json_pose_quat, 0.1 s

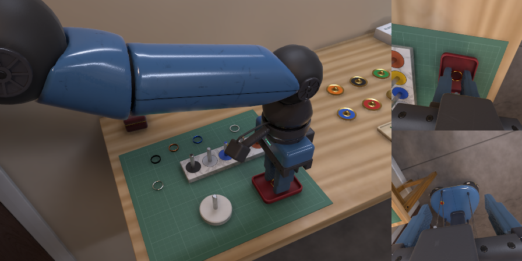R 495 -95 184, 0 0 -100, 0 -100 0, 94. L 596 274 20, 0 0 -100, 8 -100 0, 20. Base. Camera 409 -35 489, 12 71 -69, 96 -26 -9
{"right": {"position": [0.495, -0.095, 0.184], "rotation": [0.000, 1.000, 0.000, 0.000], "gripper": 0.094}, "left": {"position": [0.596, 0.274, 0.020], "rotation": [0.000, 0.999, 0.040, -0.001], "gripper": 0.020}, "base": [0.000, 0.000, 0.000]}

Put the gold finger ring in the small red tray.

{"left": {"position": [0.596, 0.273, 0.017], "gripper": 0.014}}
